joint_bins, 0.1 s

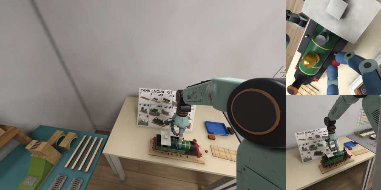R joints -10 24 100 -2 59 11, 426 72 143, -20 -4 -98, 98 0 -20, 56, tips 0 -80 146, 12 6 148, -13 6 149. Torso joints 256. Base. Camera 59 223 716, 77 12 -63, 16 -99 0

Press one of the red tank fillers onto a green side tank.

128 128 128 128 128 128 73 128 128 128 128 128 128 128 128 128 128 128 128 128
